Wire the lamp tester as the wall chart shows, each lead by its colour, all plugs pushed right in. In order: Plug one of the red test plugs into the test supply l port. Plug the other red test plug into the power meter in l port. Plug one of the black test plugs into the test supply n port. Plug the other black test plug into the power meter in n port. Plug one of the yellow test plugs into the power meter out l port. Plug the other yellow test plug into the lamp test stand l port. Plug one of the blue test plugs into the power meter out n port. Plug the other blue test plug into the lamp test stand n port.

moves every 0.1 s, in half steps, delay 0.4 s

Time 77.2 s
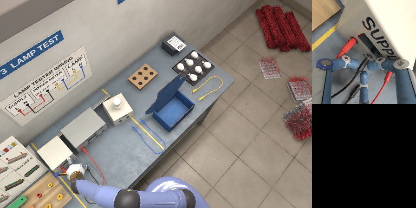C564 R411851325462575554550468580020t500481632i513509630m484509633e490750264

R497488491t500501500i492496498e505584429
R497496498504498505500i491496498e502534475
Re502508494
Ri497499499
hold
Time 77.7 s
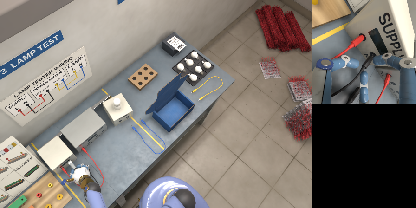C564 R412851323443560556539460583027t500481633i524513635m484509633e489777228

R502502501t500504500i495497499m504498500
R508508503
R509508501t500504500i495497500m505498500
R504504500t500504500i496498500m505497500
Rt500504500i498499500m504497500
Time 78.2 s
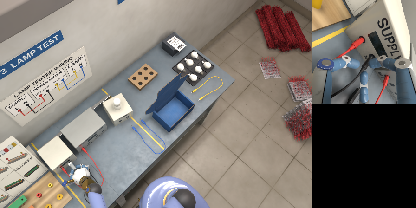C564 R412851323442559557540460583021t500482633i516509633m484509633e489778227

Rt500504500i501500500m504497500
R500498500t500504500i501501500m505497500
R499496502t500502498i495498497m504498497
R498494503t500504497i492496496m507496495
R497494505t500505496m507496494
